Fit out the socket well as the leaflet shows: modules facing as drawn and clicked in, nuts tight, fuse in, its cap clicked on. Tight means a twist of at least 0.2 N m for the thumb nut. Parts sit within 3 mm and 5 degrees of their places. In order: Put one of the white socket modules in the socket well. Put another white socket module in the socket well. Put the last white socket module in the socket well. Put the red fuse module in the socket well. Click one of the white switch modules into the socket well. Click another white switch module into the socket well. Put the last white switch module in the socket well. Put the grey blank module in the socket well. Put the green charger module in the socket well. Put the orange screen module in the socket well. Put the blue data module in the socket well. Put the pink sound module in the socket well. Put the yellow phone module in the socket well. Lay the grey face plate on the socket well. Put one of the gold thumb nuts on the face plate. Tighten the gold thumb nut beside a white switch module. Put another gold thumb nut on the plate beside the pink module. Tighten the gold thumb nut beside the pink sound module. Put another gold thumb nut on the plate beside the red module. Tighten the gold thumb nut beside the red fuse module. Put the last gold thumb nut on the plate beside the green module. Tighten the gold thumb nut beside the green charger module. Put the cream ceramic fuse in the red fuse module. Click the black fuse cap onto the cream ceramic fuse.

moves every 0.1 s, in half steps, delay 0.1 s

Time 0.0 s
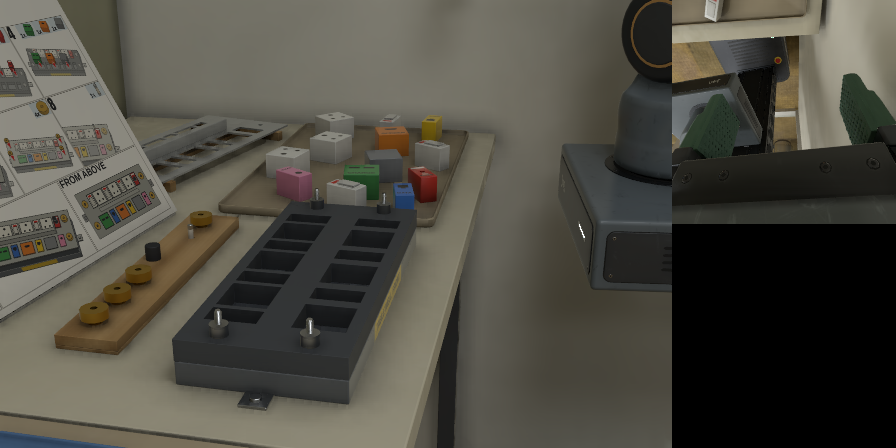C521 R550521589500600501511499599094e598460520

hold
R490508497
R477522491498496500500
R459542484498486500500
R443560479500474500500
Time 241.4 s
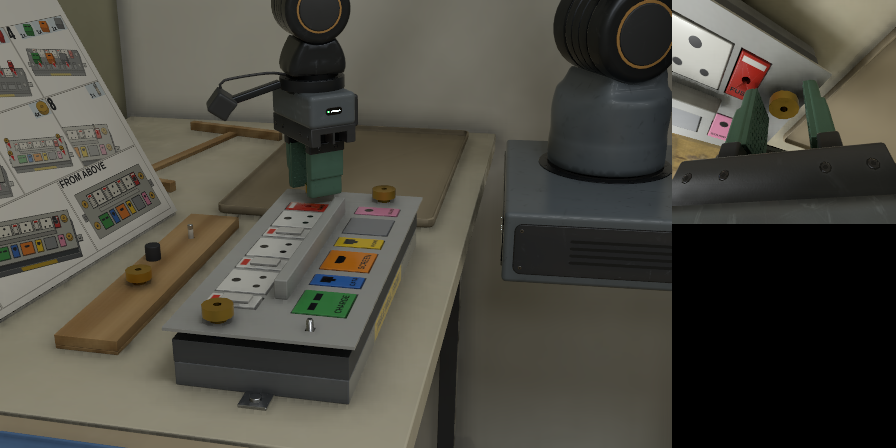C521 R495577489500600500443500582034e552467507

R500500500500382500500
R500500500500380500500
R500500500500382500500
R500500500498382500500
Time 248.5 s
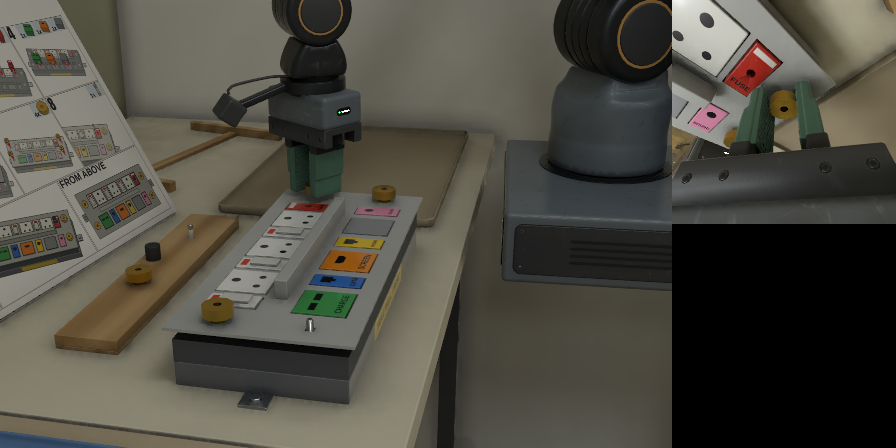C521 R495577489500600500440500580023e551467506

R500500500500606500500
R500500500500606500500
R500500500500604500500
R500500500500590500500
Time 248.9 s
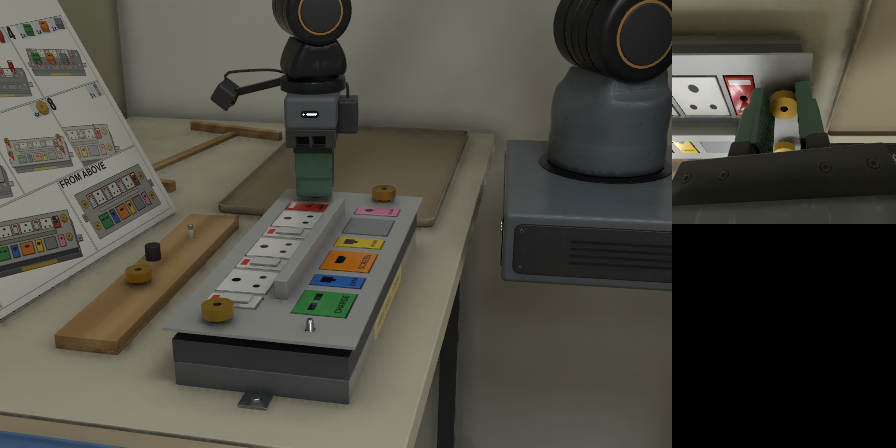C521 R495577489500600500515500599023e551467507

R500500500500574500500
R500500498500566500500
R498500498500564498500
R498500498500564498500
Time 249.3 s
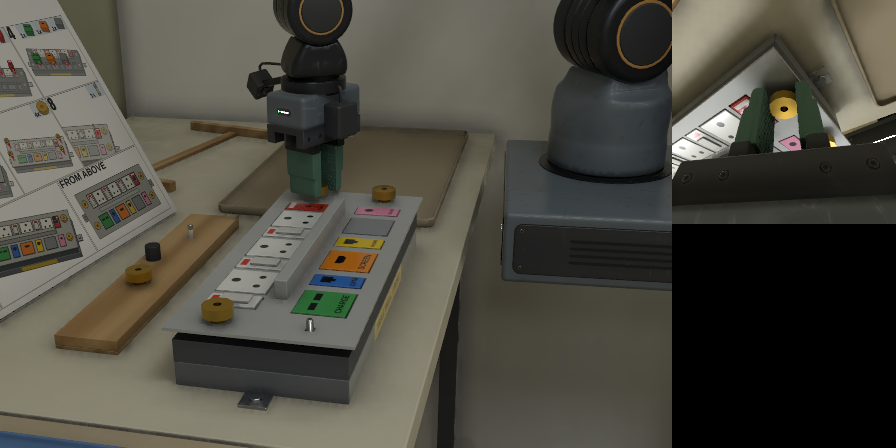C521 R495577489500600500568501573023e552467507

R498500498500564500500
R498500498500564500500
R498500498500564500500
R498500498500564500500
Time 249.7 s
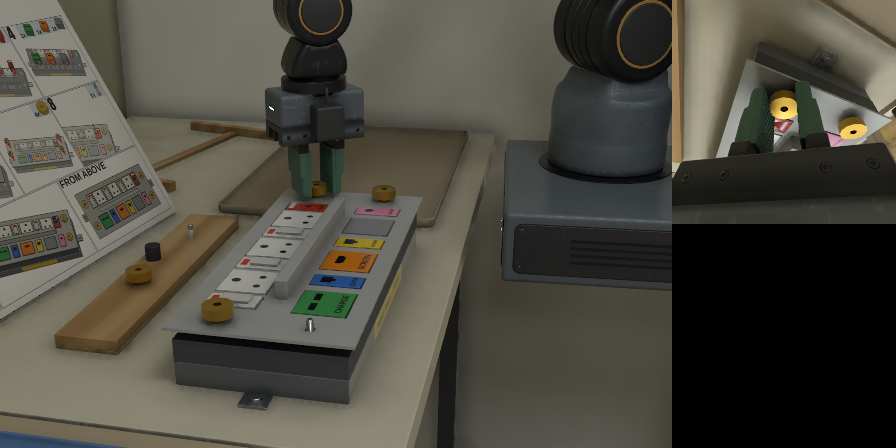C521 R495577489500600499594500533023e551467507

R498500498500564500500
R498500498500566498500
R498500498500564498500
R498500498500564498500
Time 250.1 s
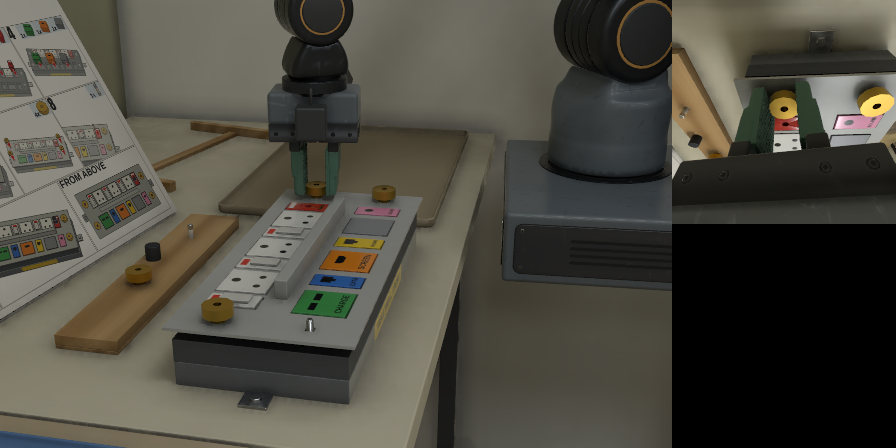C521 R495577489500600499599500485023e552467507

R496500498500566500500
R496500498500566500500
R500500500500498500500
hold
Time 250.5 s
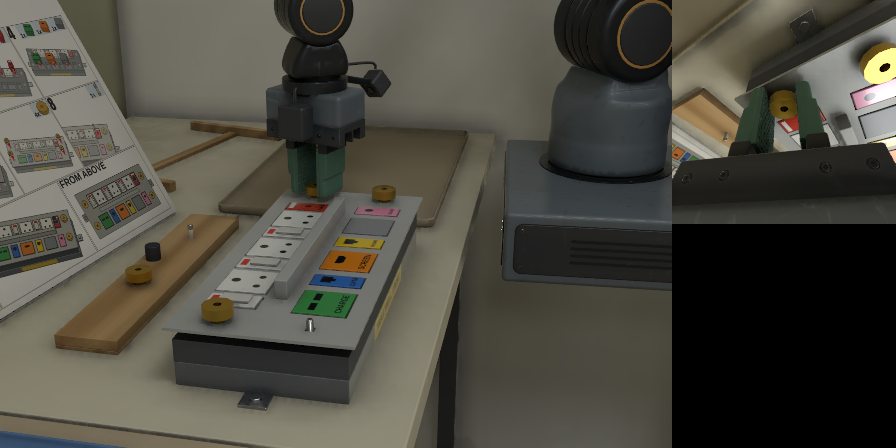C521 R495577489500600500581500442023e552467507

hold
hold
hold
R500500500500504500500
R500500500500508500500
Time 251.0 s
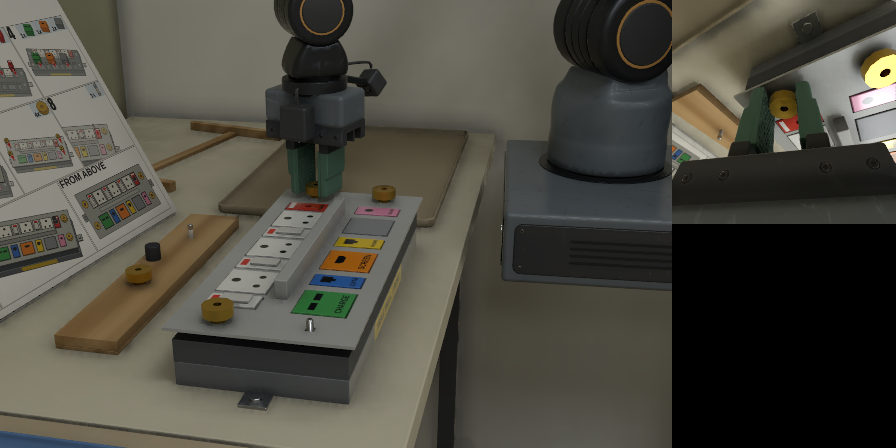C521 R495577489500600500588500452023e552467507

R500500500500508500500
hold
hold
R500500500500502500513
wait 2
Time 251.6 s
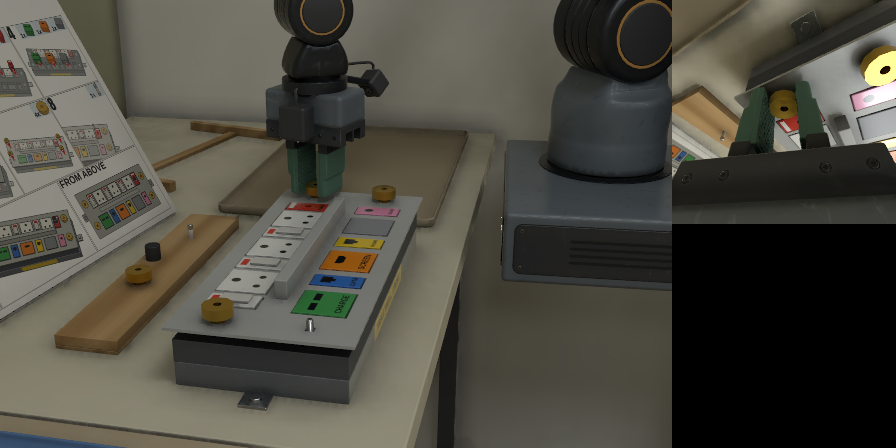C521 R495577489500600500586500449023e552467507

hold
hold
hold
R498490500
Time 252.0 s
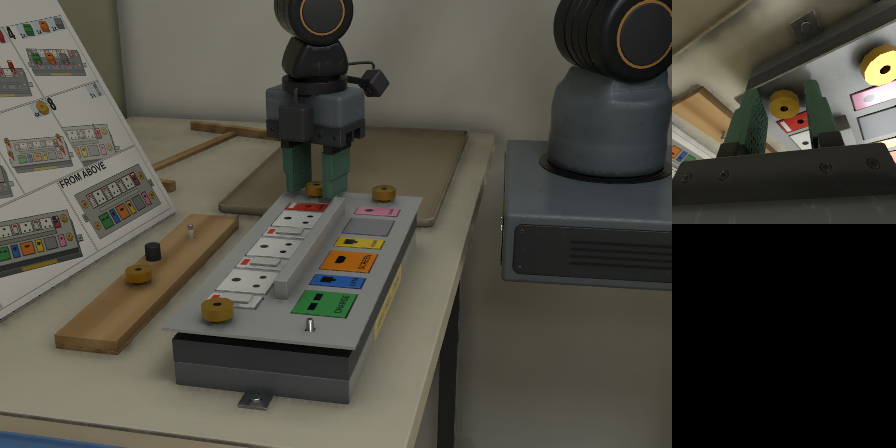C521 R495577489500600500586500449036e552467507

R496470498
R479464485500486500500
R452476463500460500500
R439492452500434500500
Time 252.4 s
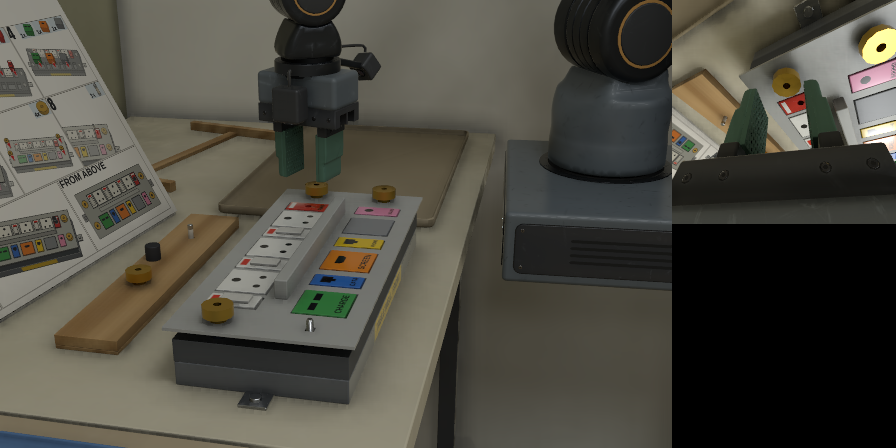C521 R492572487500600500590500456036e553466507

R445498455500412500500
R452498461500400500500
R456500465500396500500
R456502465498396500503
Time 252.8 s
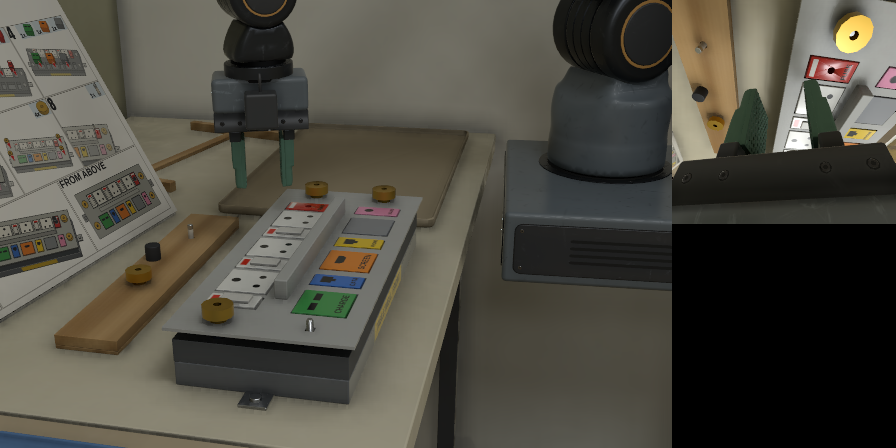C521 R480571477500600500598500520036e545471502

R456500465498396500500
R456500465498396502500
R456500465500396502500
R456500465500396500503
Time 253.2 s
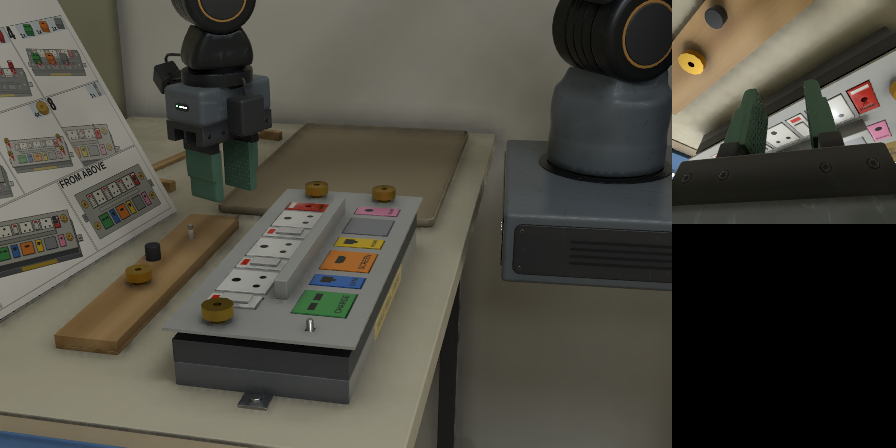C521 R471571469500600500555500583039e538476498

R454500465498396500500
R456502465498398500500
R456500465500396502500
R456508465500398502500
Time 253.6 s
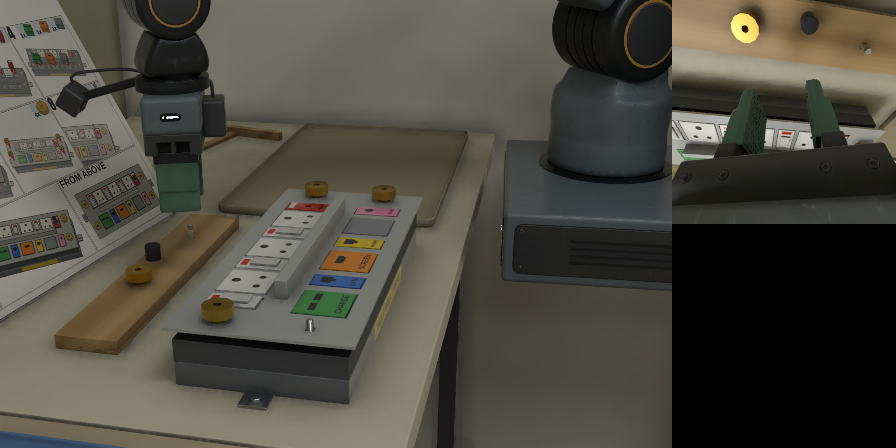C521 R461571462500600500481500598039e531484493

R454520465498402500500
R462534470498420500500
R477542481500454502500
R490540493500480502500
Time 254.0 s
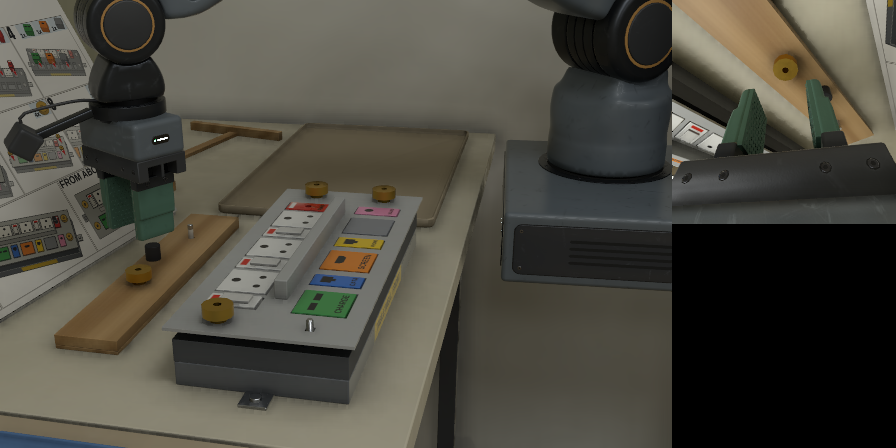C521 R452576455500600500426500567039e524494489

R498532498
R500520500
hold
hold
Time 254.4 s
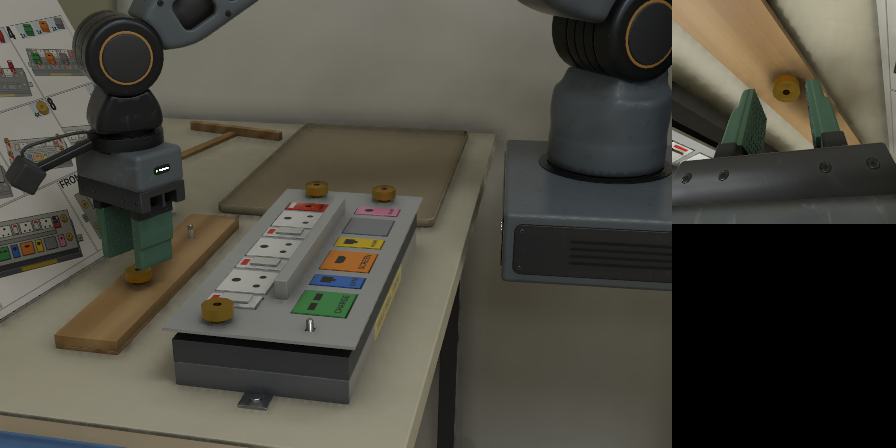C521 R452582454500600500422500563039e522498487

hold
R500510504
R500520506
R500522504
R500516502
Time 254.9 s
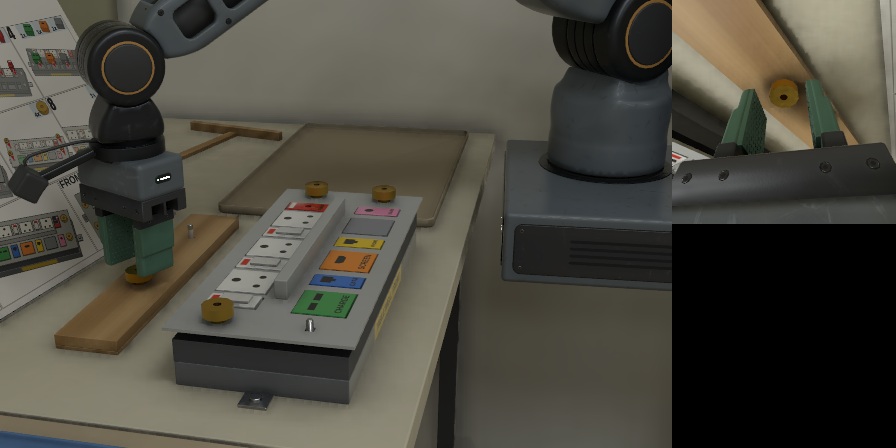C521 R452585455500600500423500563039e522499487

R500510500
hold
hold
R500500500500500500461
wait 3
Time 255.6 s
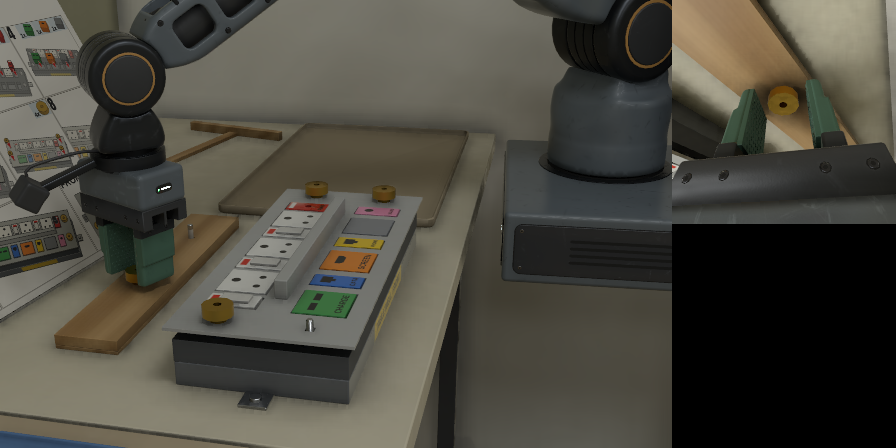C521 R452587455500600500423500563039e521500487

hold
hold
hold
hold
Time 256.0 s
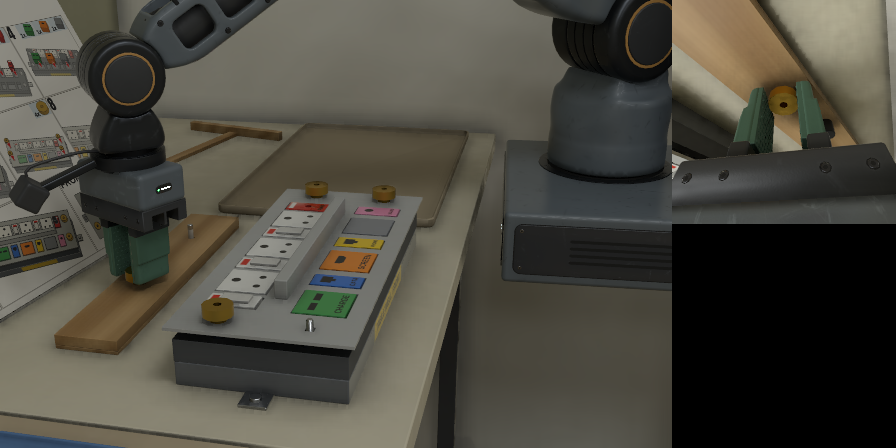C521 R452587455500600500423500563024e521500487

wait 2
R500478500
R500454500500496500500
R506430494500474500500
R515422485500448500500
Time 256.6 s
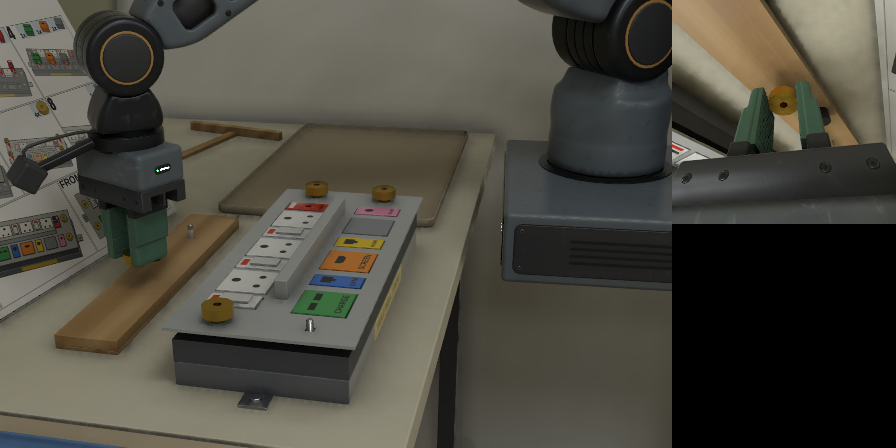C521 R452580455500600500420500561024e522498488

R530442468500422500500
R541472456500404500500
R545492449500398500500
R547498449500396500500
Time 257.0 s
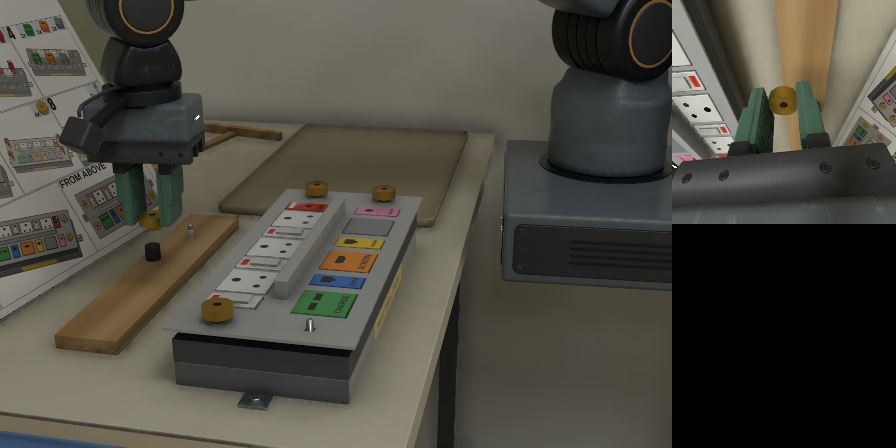C521 R459570447500600500400500503024e528491486

R547498449500396500500
R547500451500396500500
R547500451498396498500
R547498449498396498500
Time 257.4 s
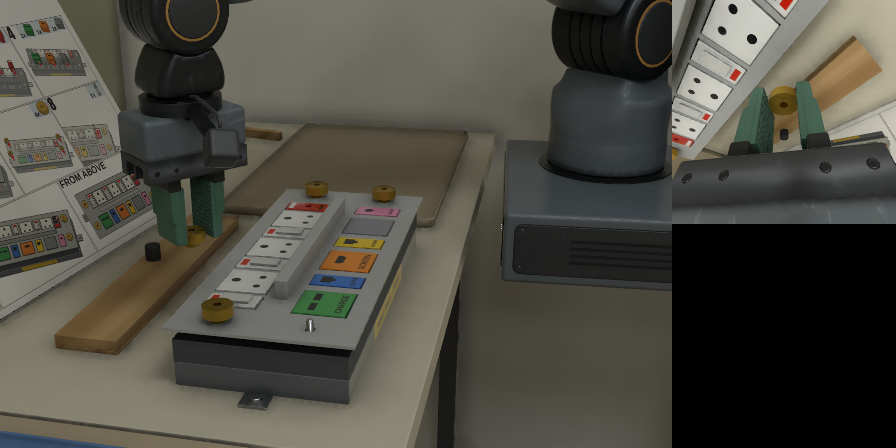C521 R469570436500600500427500432024e533489482

R547500449500396500500
R547500451500396500500
R547500451498396500500
R549500449498398500500
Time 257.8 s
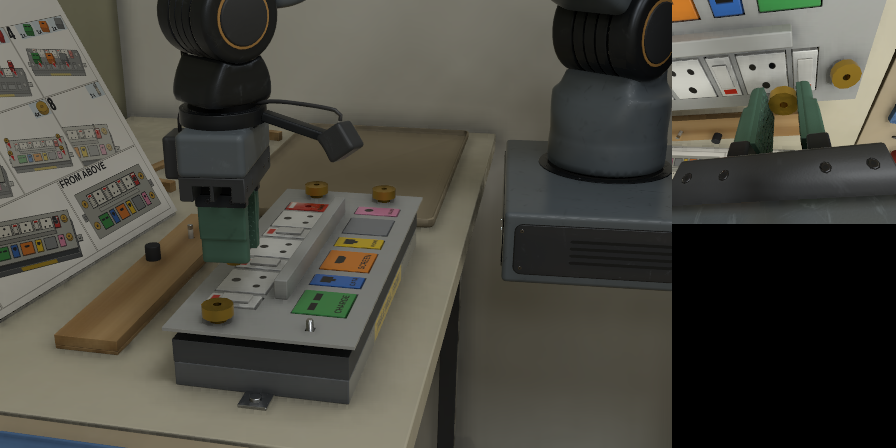C521 R480570425500600501496501400024e538487477

R556500443498410500500
R558500437500426500500
R549502445500452500500
R539506458500476498500
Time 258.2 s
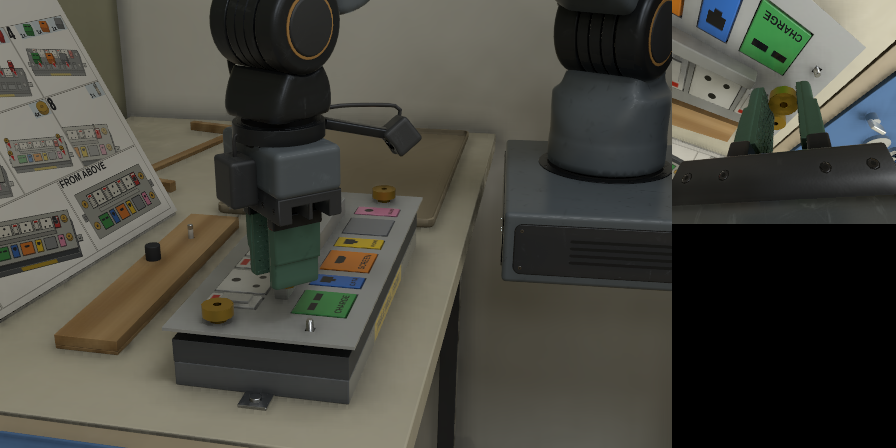C521 R491570413499600500555501417024e543487472

R523512477
R511516491498498500500
R502510496
R500502500
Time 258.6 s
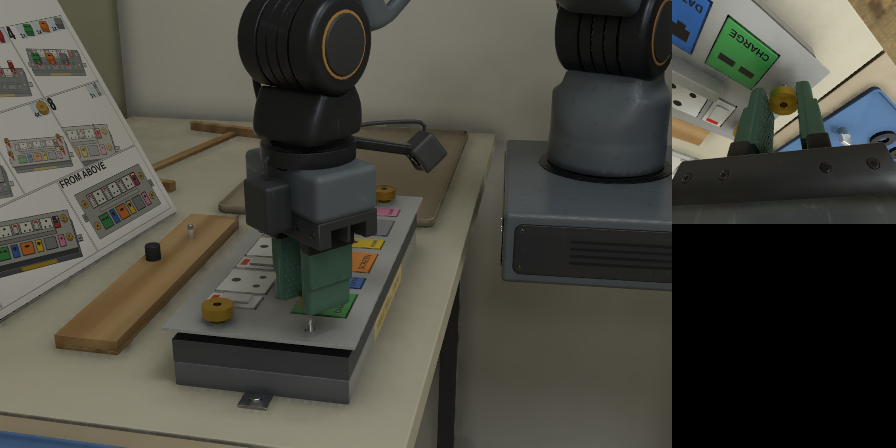C521 R496573408500600500561500420024e545489469

hold
hold
R498500500
R496502498
R492504496
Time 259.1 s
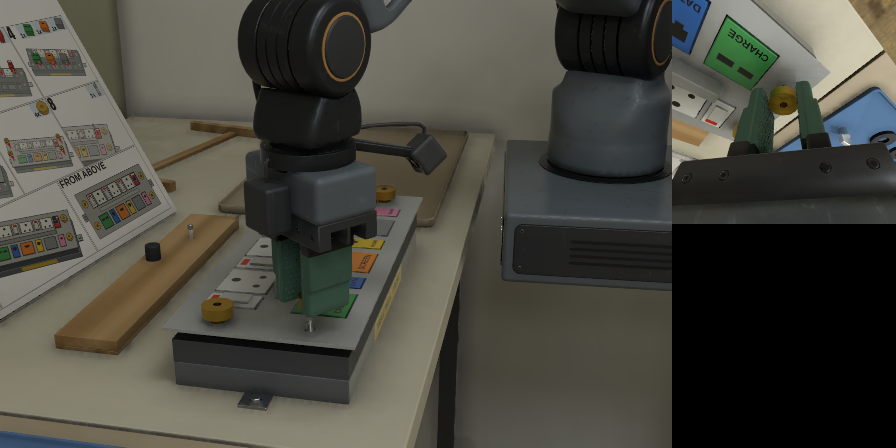C521 R496573408500600500560500420024e545489469

R492506498
R496506500
R500506500
R500506500
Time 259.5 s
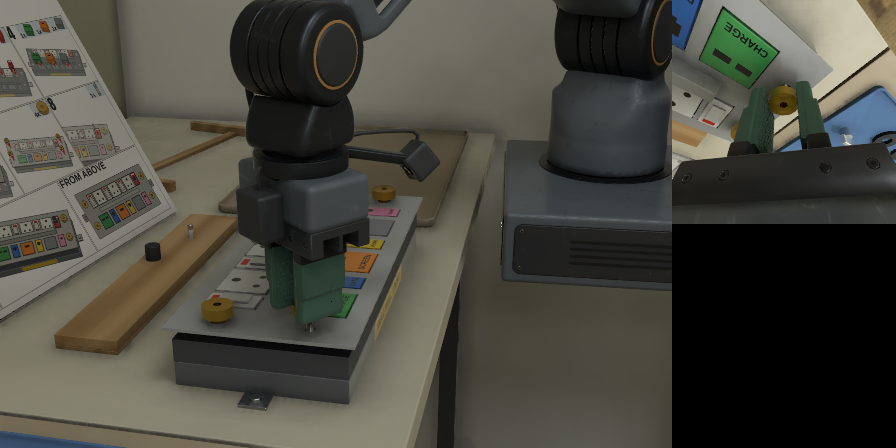C521 R494574408500600500560500420024e544491468

R500508500
R500506500
R500504500
hold
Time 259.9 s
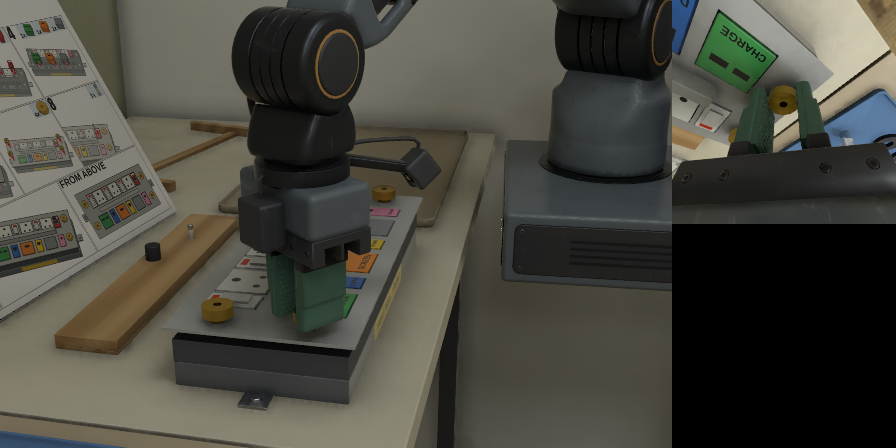C521 R495576408500600500560500420023e544491468

hold
R500502500502548500500
R500502500502598500500
R500502500502616500500
R500502500502616500500
